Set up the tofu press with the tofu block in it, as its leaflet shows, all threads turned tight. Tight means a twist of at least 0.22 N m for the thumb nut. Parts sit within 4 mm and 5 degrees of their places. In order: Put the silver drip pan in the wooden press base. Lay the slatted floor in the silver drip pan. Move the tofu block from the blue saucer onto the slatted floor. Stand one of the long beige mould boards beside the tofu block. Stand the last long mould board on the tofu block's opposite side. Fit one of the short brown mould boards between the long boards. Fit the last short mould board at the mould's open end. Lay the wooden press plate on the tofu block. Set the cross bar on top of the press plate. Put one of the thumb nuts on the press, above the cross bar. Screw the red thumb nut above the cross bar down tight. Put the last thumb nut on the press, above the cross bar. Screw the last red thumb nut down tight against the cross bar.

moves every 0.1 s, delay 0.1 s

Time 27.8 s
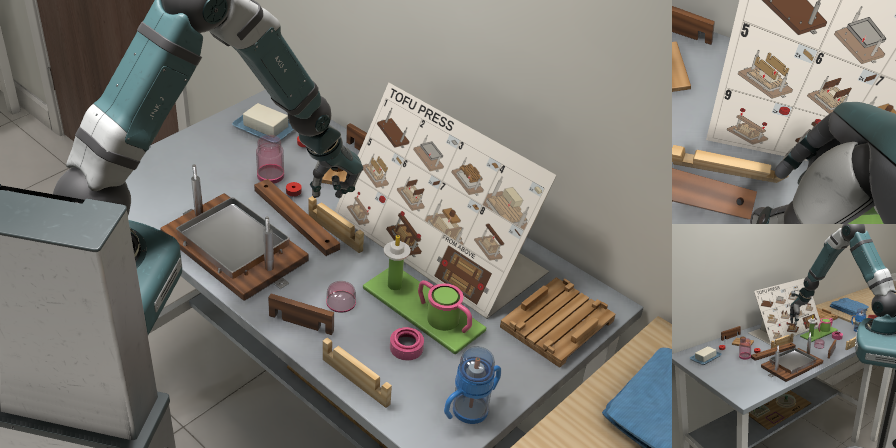C540 R505796623469595511593527526017t515525625i515569626m506543574e454669571

R548478476504516499500t501508497i501488497m500500498
R548479476504516499500t500502500i500499500m500501500
R548480476504516499500
R549486476504515498500m500500501
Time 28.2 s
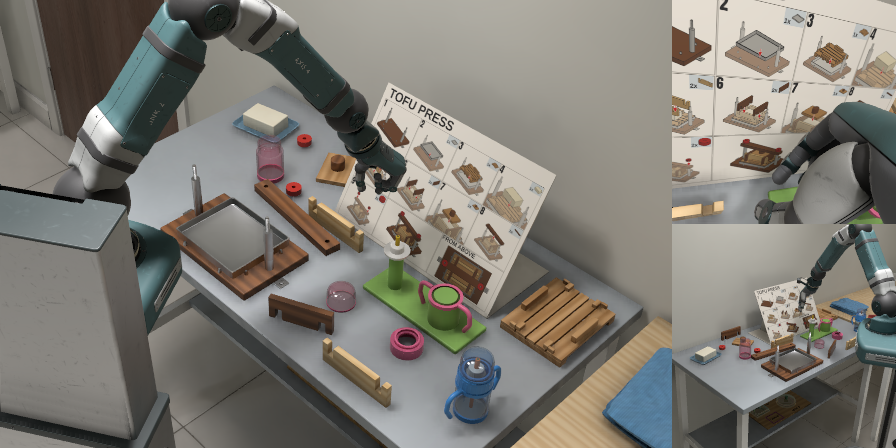C540 R526786614474594524597525504010t515529624i516563625m506544573e458668564

R550492476504515498500
R550496475505515498500
R550499475505515498500
R550500475505515498500
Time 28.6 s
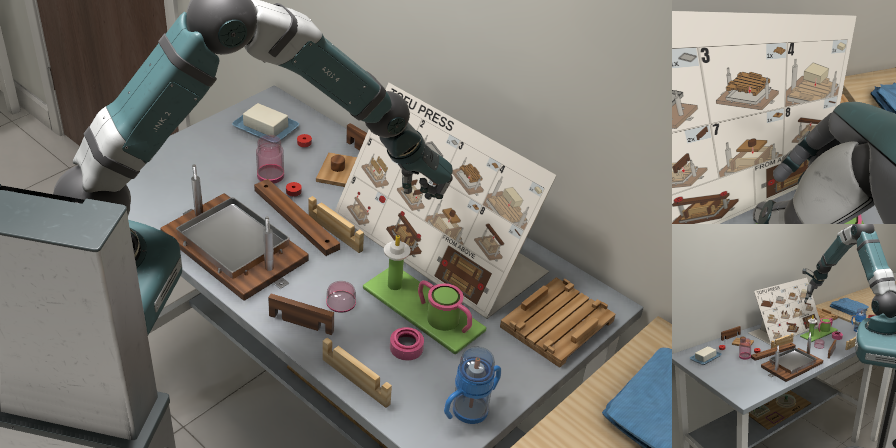C540 R548783605483592535596524484013t515527625i515566626m506544574e466674561

R550501476505514498500
R550501476505514498500
R550501475505513498500
R550503475505513497500
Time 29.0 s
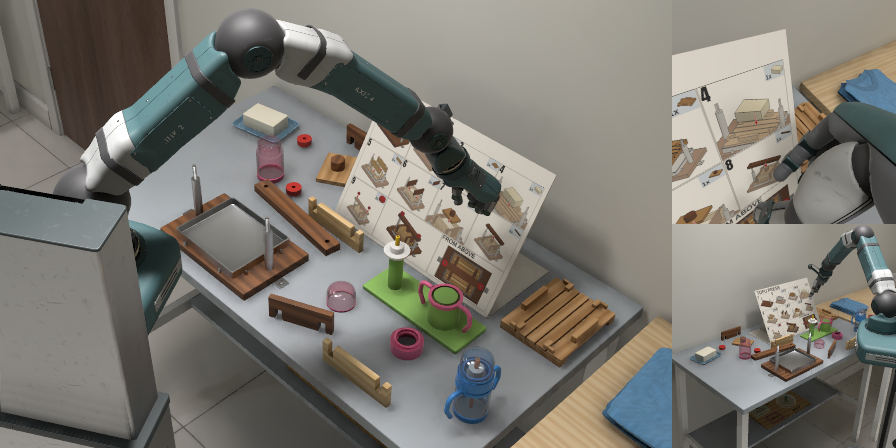C540 R570783595493589545591524465013t515527625i515566626m506544574e476683557

R550505476505512497500
R550507477505512497500
R548509477505512497500
R538517482504509498500
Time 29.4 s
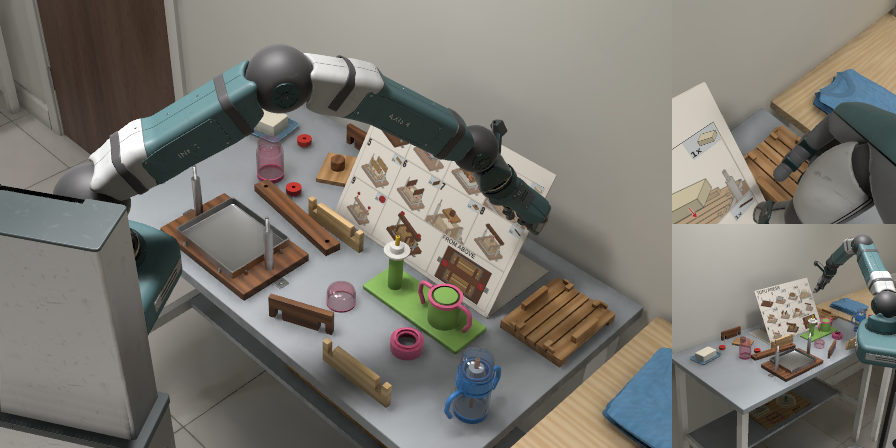C540 R592785586505586551584525451013t515527625i515566626m506544574e487698554

R525527487503506498500
R512535494
R504538498
R500539499
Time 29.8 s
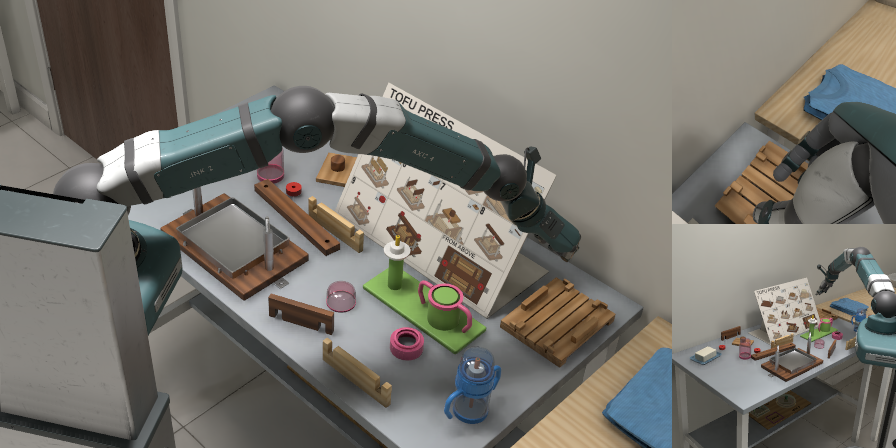C540 R602797582510584553580525446013t515527625i515566626m506544574e492711553

R500539499
R500535500
R500528500
R499517500
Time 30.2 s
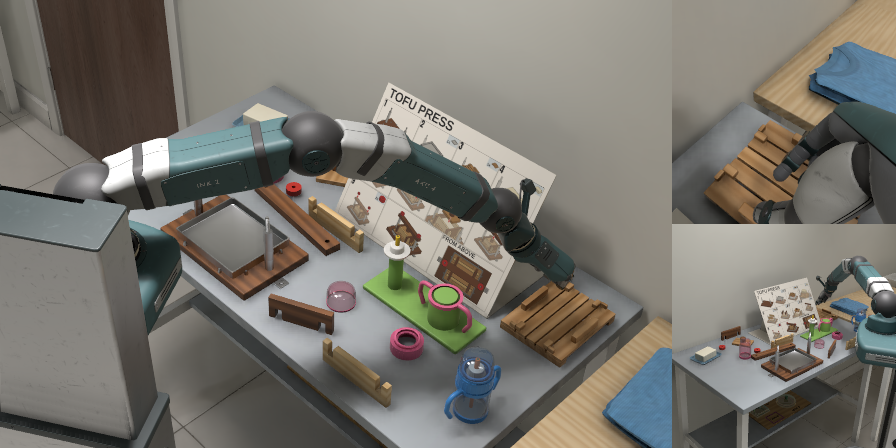C540 R602813582510584553580525446013t515527625i515566626m506544574e495722553

R499506499
R500501499
hold
R500500500 B500500499
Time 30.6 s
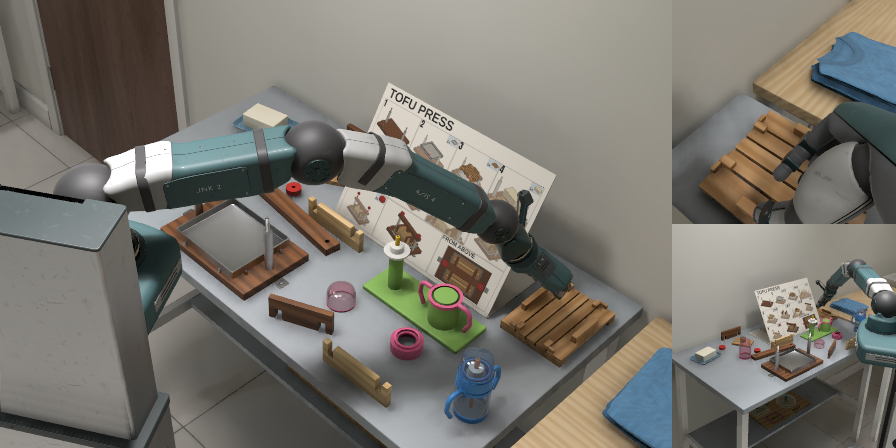C540 R602816582510584553580525446013t515527625i515566626m506544574e495723553

B507500491
B521500475
R501501501 B536499457
R501502502 B544498445
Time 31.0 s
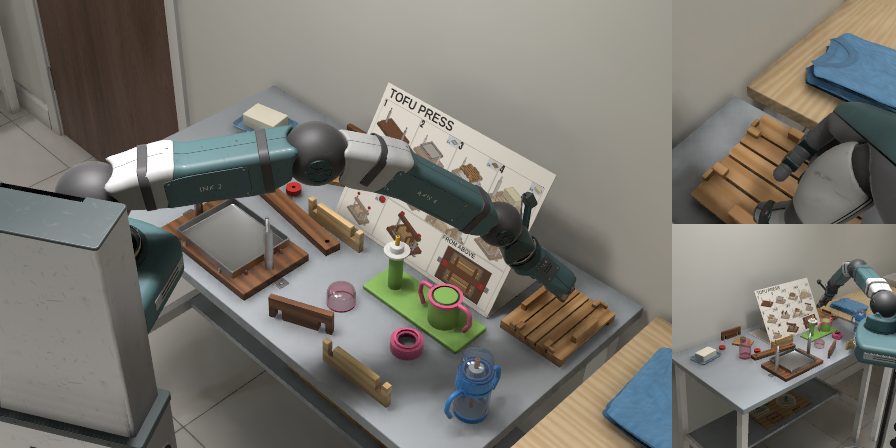C540 R605815577513584553578525442013t515527625i515566626m506544574e499723555

R501501499 B546498444
R500499498 B540498452
B527499468
R499499500 B511500487
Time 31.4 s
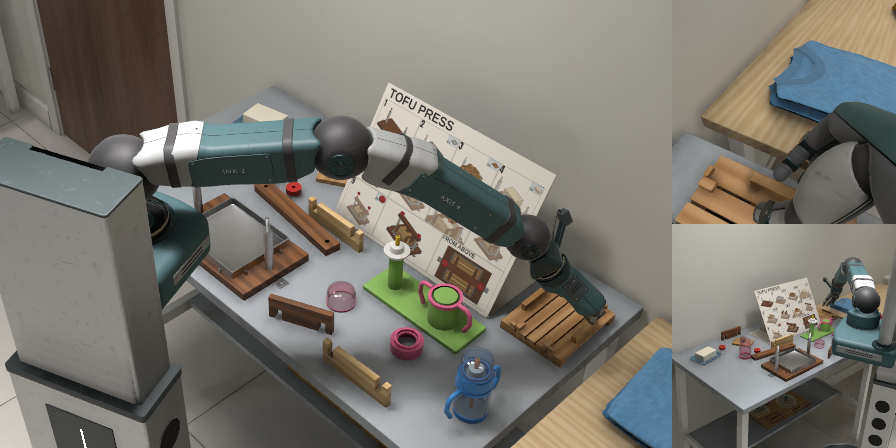C540 R617816564521584550568524430013t515527625i515566626m506544574e508723558

R499499500
hold
hold
hold
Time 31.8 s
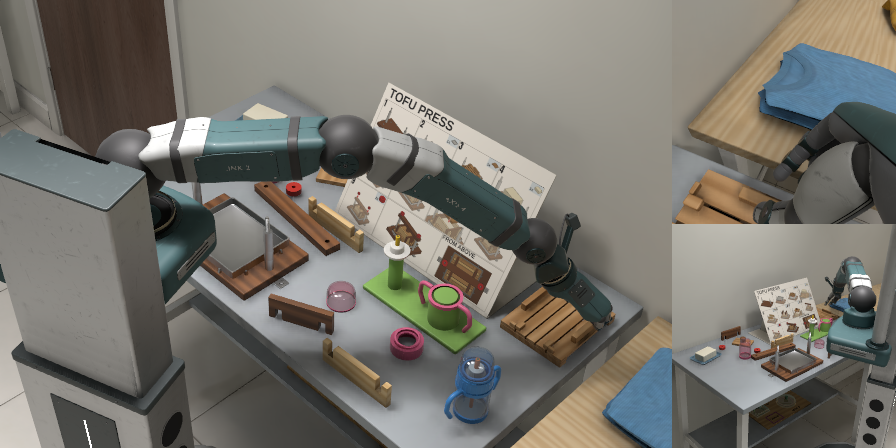C540 R618816563522584550567525430013t515527625i515566626m506544574e508723558

hold
hold
hold
R500501500
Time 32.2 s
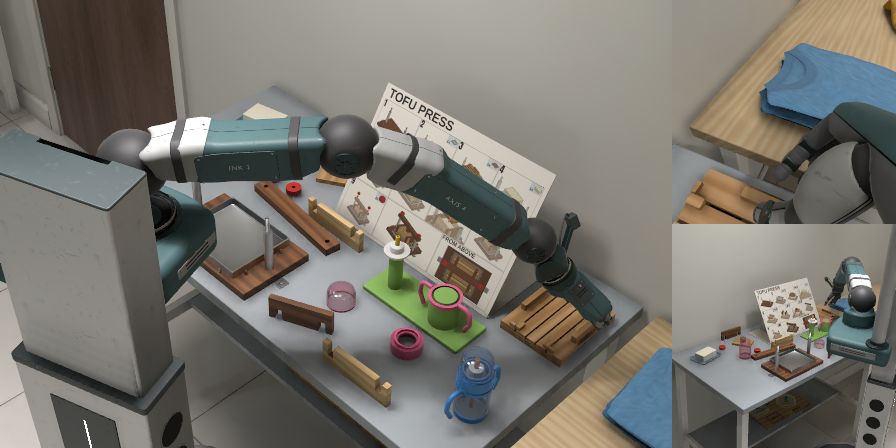C540 R618816563521584550567525430013t515527625i515566626m506544574e508723558

R499507499
R499513499500500500500
R500517499
R500519499t500507500i500495500
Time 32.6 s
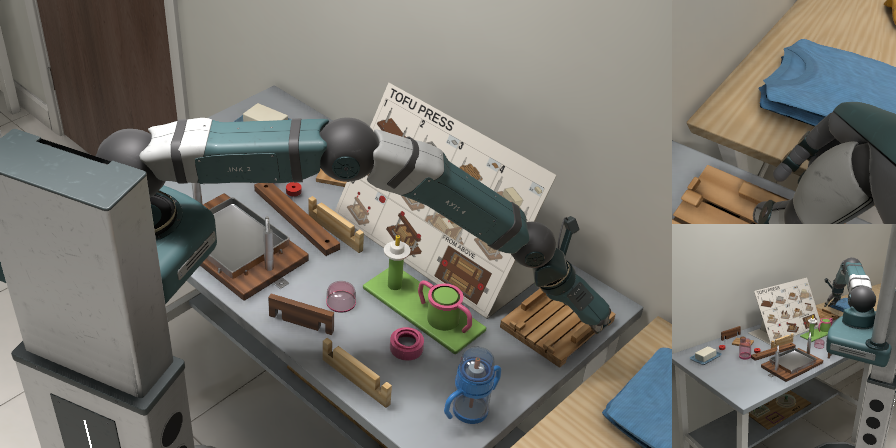C540 R618820563521584550567525430013t515527625i515566626m506544574e508727558

R500517500
R500514500t500507500i500494500
R499509500t500506500i501494500
Rt500505500i501494500
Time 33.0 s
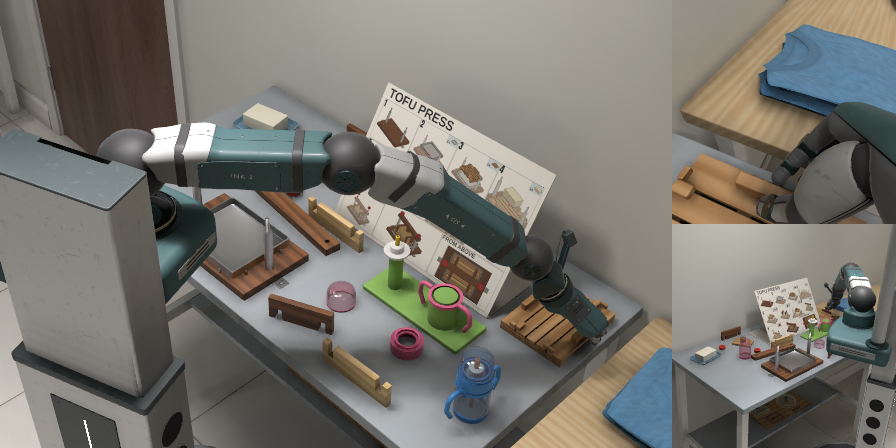C540 R618827563521584550567525430004t515534625i515561626m506543574e509732558

Rt501506498i501494498
Rt501514494i502486494m500500497
Rt502523490i503478490
Rt502524490i504477490m500500497
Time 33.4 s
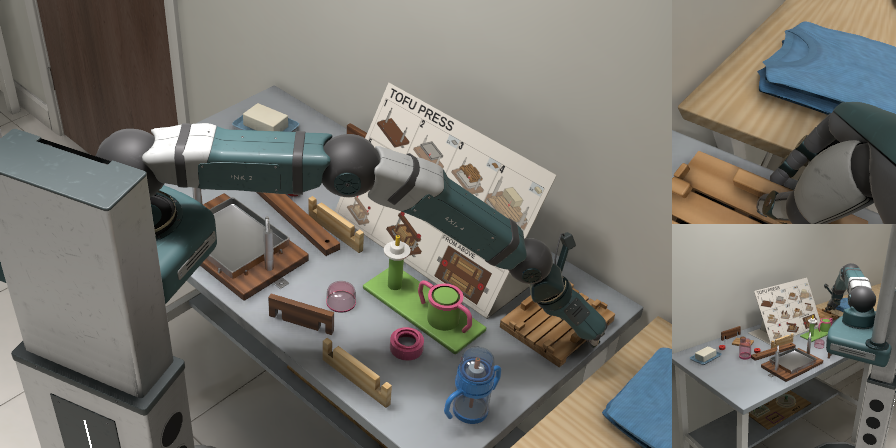C540 R618827563522584550567524430002t515534625i516560626m506544573e509732558

Rt503524490m500500497
Ri505476490m500500497
Rt502522491m500500497
Rm500500497
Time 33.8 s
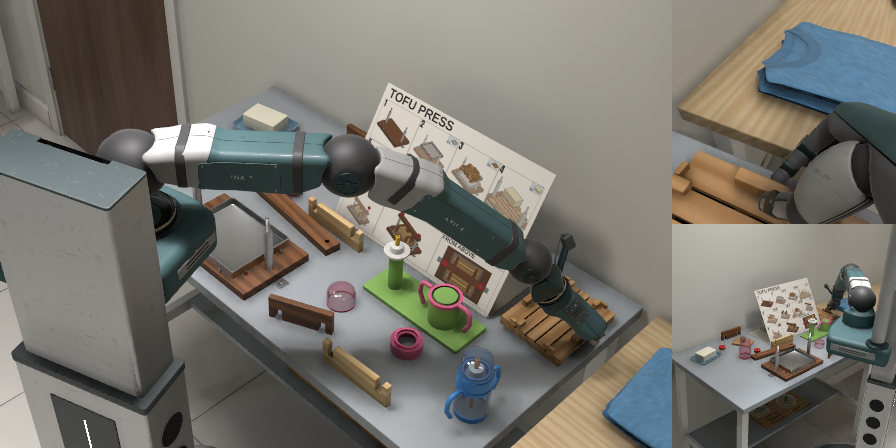C540 R618827563522584550567524430000t516537624i515560626m506544569e509732558

hold
Ri505475489m500500497
R500500502
Rm500500497
hold
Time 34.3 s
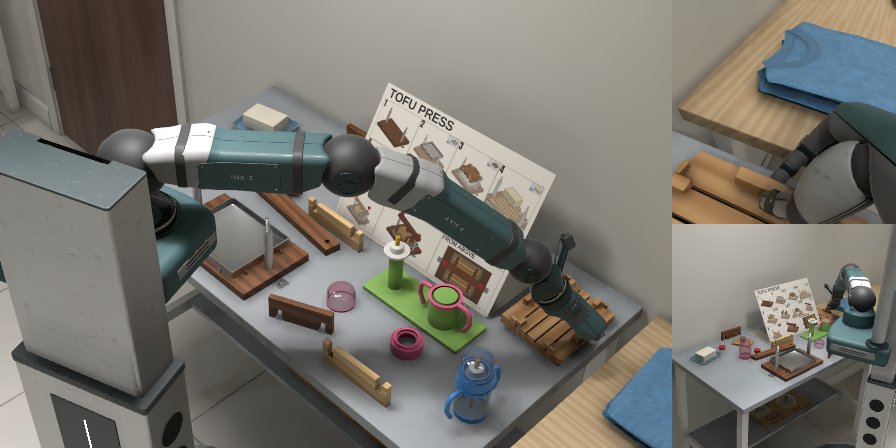C540 R618827563522584550567524430000t516537624i515560626m507544565e509732558

hold
R500493502m500501498
R500484501500500501500
R501476501501501502500
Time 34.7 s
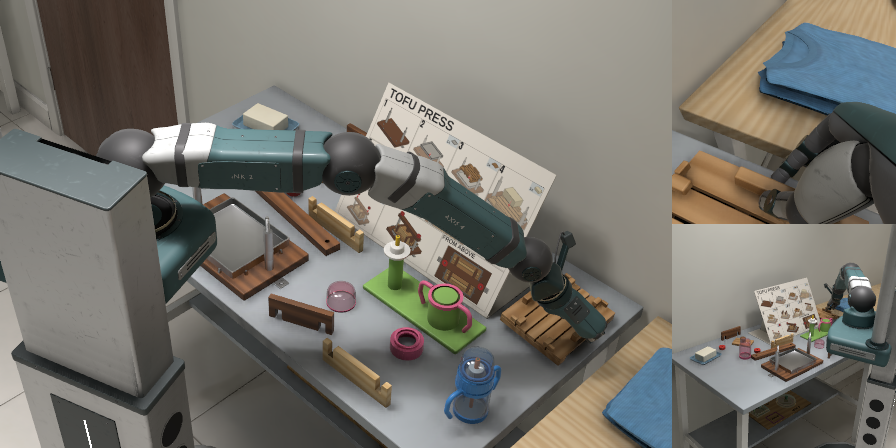C540 R618824563521584550567524430001t516537624i515560626m507545563e508729558

R500474501502502504500
R500475501502502503500
R500480501501502503500
R500488501501501502500
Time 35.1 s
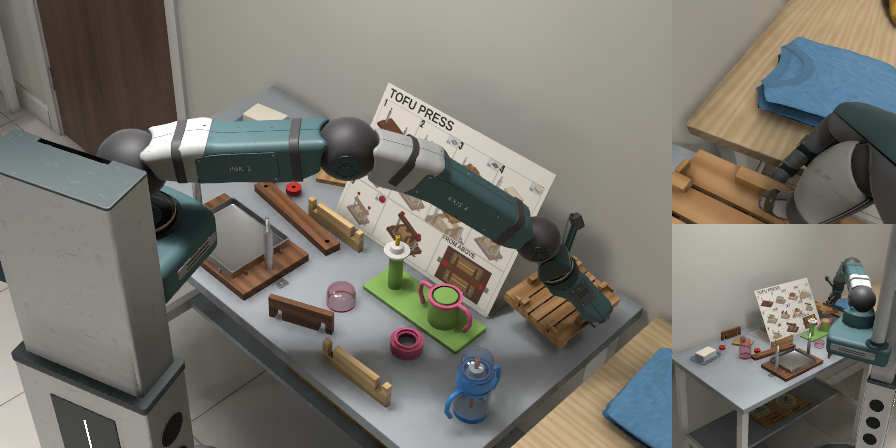C540 R618814563519584551564529429001t516537624i515560626m507545562e508723558

hold
Rt501520493
hold
R499497501
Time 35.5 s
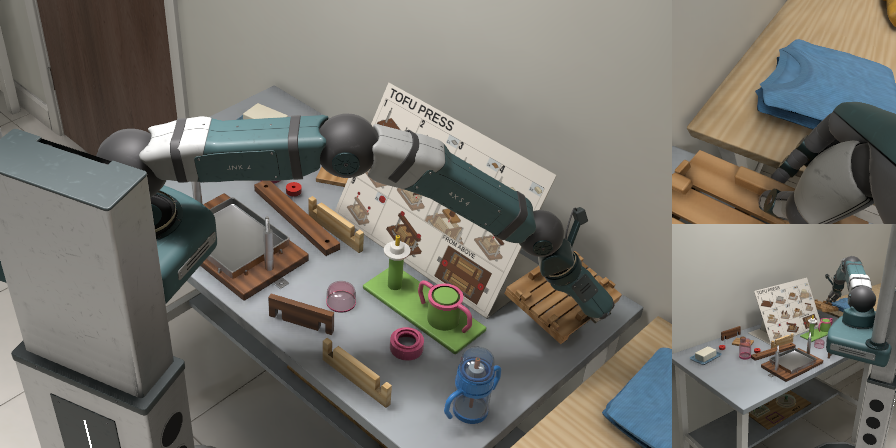C540 R618813563519584551564529429001t516537624i515560626m507545562e508723558

R499485500499499499500
R499471500498497498500t502521491i505476489
R498457501497495498500t505524491i504479491
R497449501497495498500
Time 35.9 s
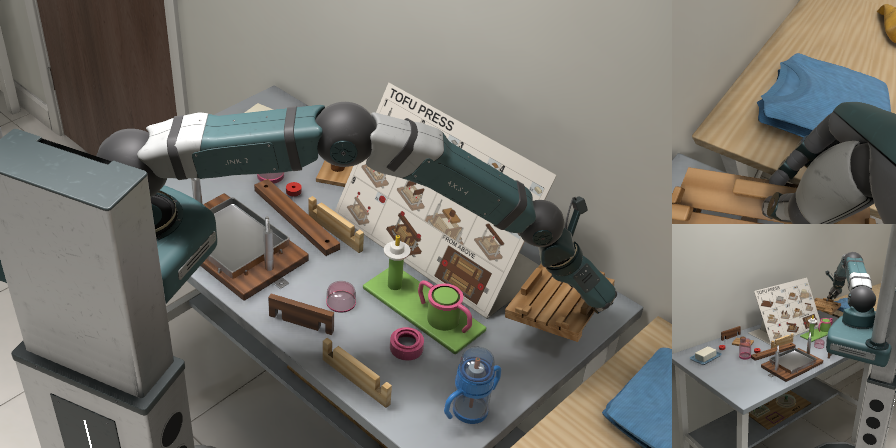C540 R617802563519585550567526431000t510536624i516556624m507545562e506713558

R498446501497495497500t510524490
R498446501496494497500
R498446501496494497500
R497447501496495498500
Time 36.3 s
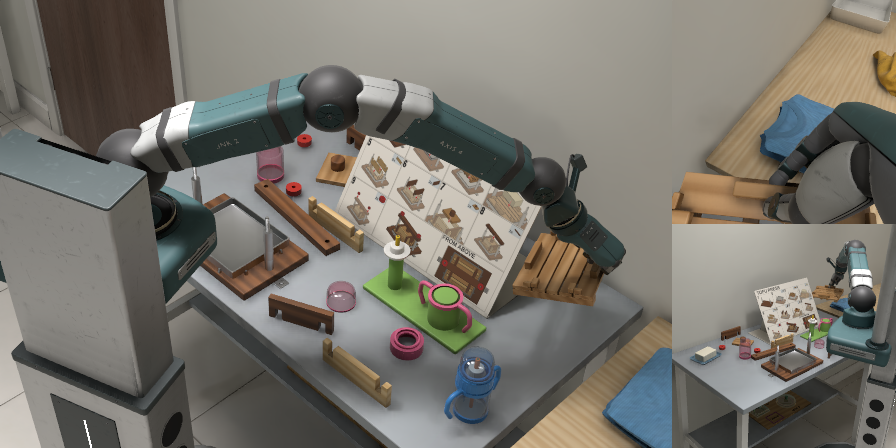C540 R616779563520587546574518435000t511535624i516556625m507545562e500698558

R497447501496495498500
R498450501496495497500t510524491
R499459501497496498500
R499471501498497499500
